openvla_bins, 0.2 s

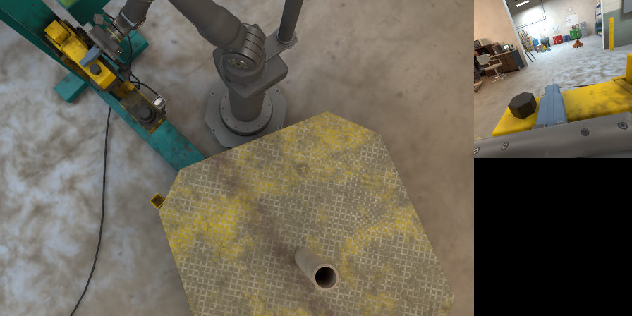R -505 -315 1295, -70 71 -7, -72 -69 8, 0. Camera 2232, -1 -10 -99

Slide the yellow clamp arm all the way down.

128 131 153 128 128 128 0
